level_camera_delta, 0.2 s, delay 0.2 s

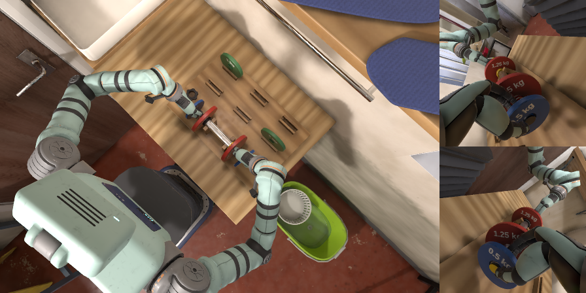R 72 952 97, 9 99 10, -76 0 65, 31, tips 15 16 105, 18 61 106, 6 57 105. L -109 955 278, 21 96 21, -69 0 72, 33, tips 13 -15 104, 17 -62 105, 3 -59 105. Base. Camera 1067, -1 99 14, 100 1 0

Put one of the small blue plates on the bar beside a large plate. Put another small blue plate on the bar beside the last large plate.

R500500500500500500550t497474498i500525499m495543496 L501500499500500500547t500519500i500480500m501464498 B500500500
